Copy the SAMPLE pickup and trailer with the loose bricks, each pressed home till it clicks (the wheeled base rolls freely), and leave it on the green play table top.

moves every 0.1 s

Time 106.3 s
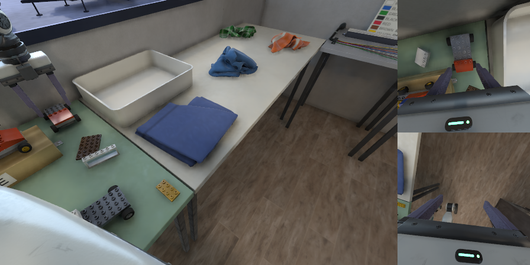C546 R610541298500600500590500456128e611493225 L374595367500600500568500574076e379533292 E524547

L491483509
L486496513
L484506515e518494520
L487512511
L493512507
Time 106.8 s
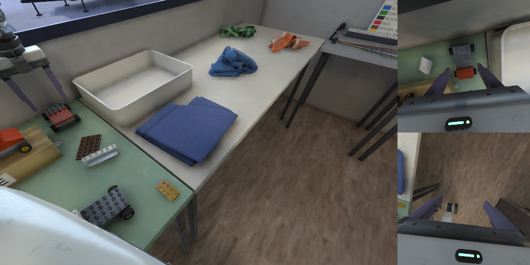C546 R610541298500600500590500456128e611493225 L367596373501600500568500574084e386530300 E524547

L497510502
L499507501
hold
hold
hold
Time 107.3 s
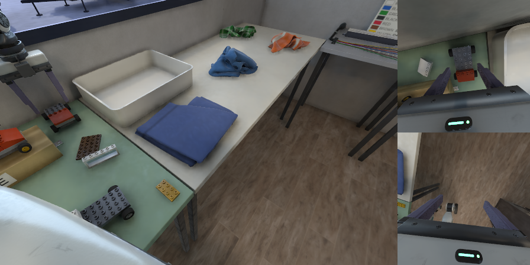C546 R610541298500600500590500456128e611493225 L367598373500600500568500573084e387531301 E524546

L500510500
L500520500
L500524500
L500521500
L500516500
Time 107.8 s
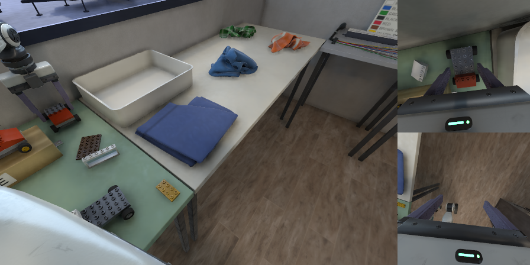C546 R610541298500600500590500456128e611493225 L367608373500600500568500574084e387534301 E524546

L500511501
L500506501
L501503500
hold
hold
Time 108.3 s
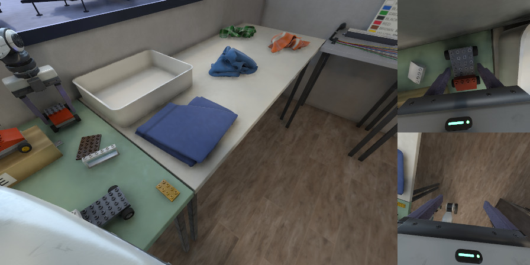C546 R610541298500600500590500456128e611493225 L367611373500600500568500574084e387536301 E524546

hold
L500500500500500500468
hold
hold
hold
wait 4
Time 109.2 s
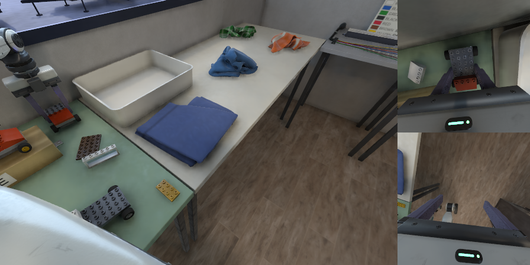C546 R610541298500600500590500456128e611493225 L367611373500600500568500574063e387536301 E524546

L506492496500503501500
L513483492500508501500
L523472486500514500500
L531464481500520499500
L540463475500525499500
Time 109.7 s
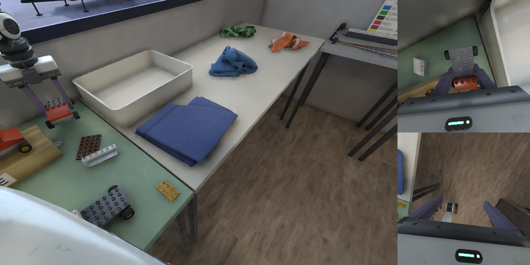C546 R610541298500600500590500456128e611493225 L379597367499600501584500555063e379533292 E524547

L547466471499529499500
L551476469499532499500
L552486468499533499500
L553494467499533499500
L553499467498533500500
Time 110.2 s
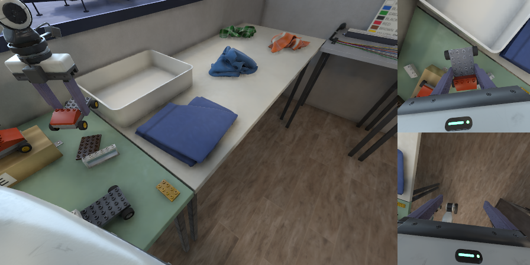C546 R610541298500600500590500456128e611493226 L406588350499600502600501498063e373534283 E524546

L553501467498533500500
L554500467499533499500
L554500467499533499500
L553501468498533499500
L552501469498533499500e511492517
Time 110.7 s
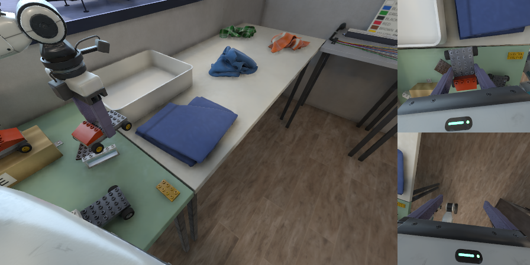C546 R610541298500600500590500456128e611493225 L434589332499600501581501441063e375534286 E524546

L551500469499532499500e514490519
L545500472499527499500e514491520
L536500478499522499500e514492518
L527500484499517499500
L518500489500511500500
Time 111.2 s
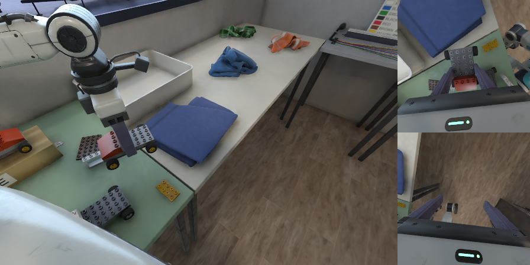C546 R610541298500600500590500456128e611493225 L454589320500600501549501413063e382529296 E524546

L509500494499506500500
L503500498
hold
hold
B499500500
B493500501
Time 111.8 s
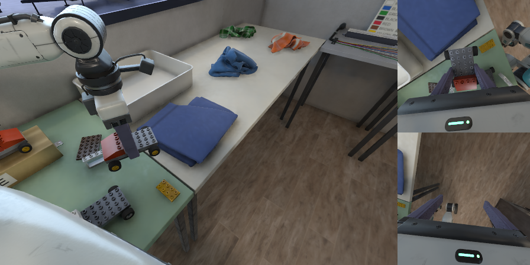C546 R610541298500600500590500456128e611493225 L455589319500600500546500411063e384529297 E524547

B481500501
B468500501
B456500502
L500499499501500499500 B447500502
B441500502
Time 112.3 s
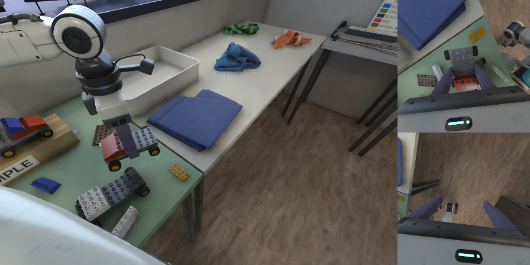C547 R610541298500600500590500456128e611493225 L455589319500600500546500411063e383529297 E524547

B438500502
B438500503
B442500503
B449500502
B458500501
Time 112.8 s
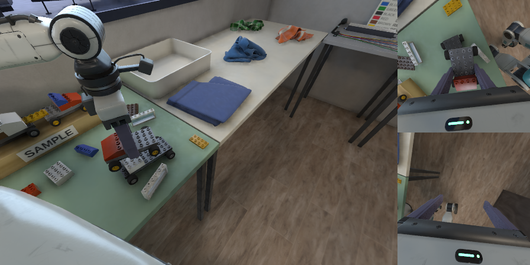C546 R610541298500600500590500456128e610493223 L455589319501600501546500411063e382529295 E524546

B470500501
B483500501
B495500504
B500500515
B501500532
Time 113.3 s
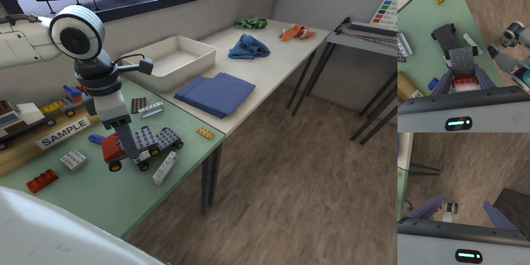C546 R610541298500600500590500456128e611493225 L455589319500600500546500411063e383529297 E524546

R498500500 L498500499 B500500548
R498499501 B500500557
B500500558
B499500552
B499500538
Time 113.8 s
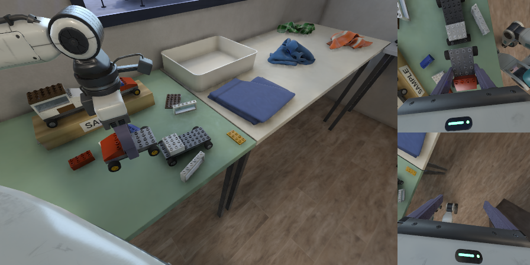C546 R610541298500600500590500456128e611493226 L455589319501600500546500411063e383529296 E524547

R500500499 L500499500500500501500 B500500519
R501501499
R502501499 L502500501
hold
hold
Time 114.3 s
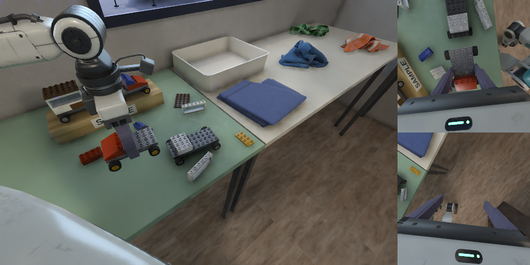C546 R610541298500600500590500456128e611493225 L455589320500600500546500411063e384529297 E524546

hold
hold
L500504500
L500510500
L500519499
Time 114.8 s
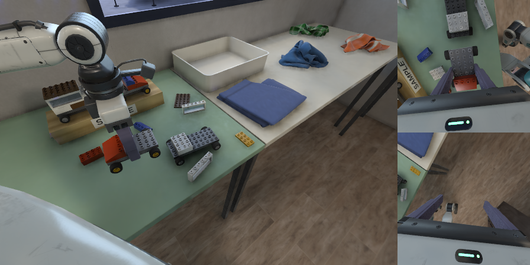C546 R610541298500600500590500456128e611493225 L455591319500600500546500411063e384529297 E524546

L501526499
L501529500
L501529500
L500524500500501500500
L500516500
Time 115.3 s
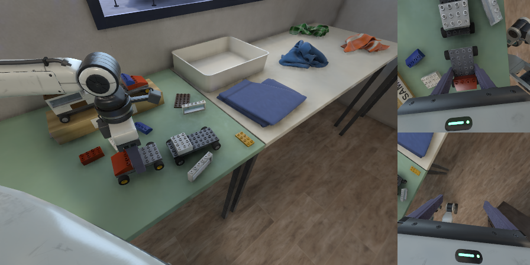C546 R610541298500600500590500456128e611493225 L455606319500600500546500411063e384533298 E524546

L500507500
L500502500
hold
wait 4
L500503500
L501506500
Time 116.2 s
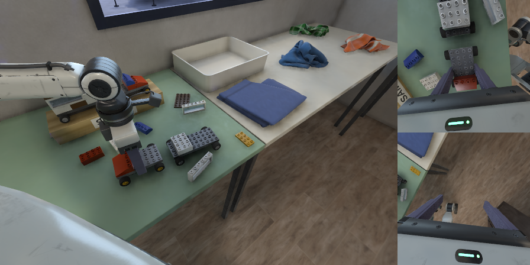C546 R610541298500600500590500456128e611493225 L455608319500600500545500411063e384533298 E524546

L501506500
L500505501
L500504501
L500503500
hold
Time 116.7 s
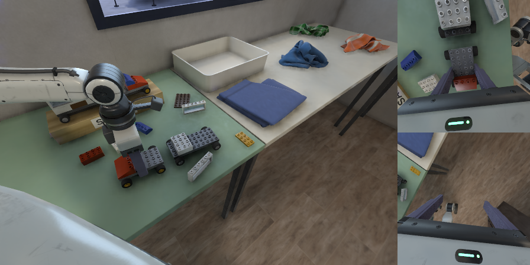C546 R610541298500600500590500456128e611493225 L456611320500600500545500411063e384534298 E524546

hold
L500501499500500500513
hold
hold
hold
